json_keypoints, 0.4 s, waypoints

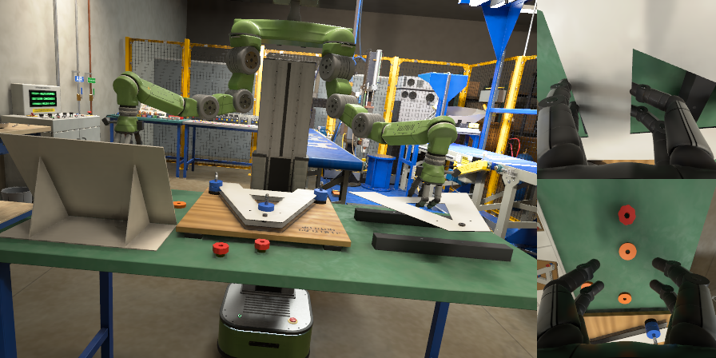R 416 -549 161, -1 0 -100, -100 0 1, 72, tips 18 -44 147, 18 44 147, -18 44 147, -18 -44 146. L 505 480 105, -13 0 -99, 99 1 -13, 69, tips 19 3 139, 18 -82 143, -18 -80 144, -18 2 140. Base. Camera 1656 -20 402, -98 -2 -21, -4 100 8
{"right": {"points": [416.5, -548.2, 280.5, 462.0, -548.8, 160.3, 369.7, -548.5, 160.8], "thumb": [18.4, -44.4, 146.9], "index": [18.4, 43.8, 146.5], "middle": [-18.4, 43.8, 146.7], "ring": [-18.4, -43.7, 146.4]}, "left": {"points": [520.3, 479.9, 224.0, 549.0, 480.1, 99.3, 460.8, 479.3, 110.6], "thumb": [18.7, 3.1, 138.7], "index": [18.4, -81.8, 143.4], "middle": [-18.4, -80.3, 144.4], "ring": [-18.4, 2.4, 140.0]}, "base": [0.0, 0.0, 0.000]}

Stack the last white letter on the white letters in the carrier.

{"right": {"points": [415.6, -549.8, 280.0, 461.6, -550.1, 159.8, 368.4, -549.9, 160.3], "thumb": [18.0, -45.3, 146.8], "index": [18.4, 44.1, 146.5], "middle": [-18.4, 44.1, 146.7], "ring": [-18.4, -43.8, 146.4]}, "left": {"points": [492.3, 340.1, 278.9, 514.5, 338.3, 155.2, 440.2, 337.6, 164.6], "thumb": [18.5, -12.2, 127.5], "index": [18.4, -65.1, 150.3], "middle": [-18.4, -63.3, 151.0], "ring": [-18.4, -6.7, 133.8]}, "base": [-0.1, -0.1, 0.000]}
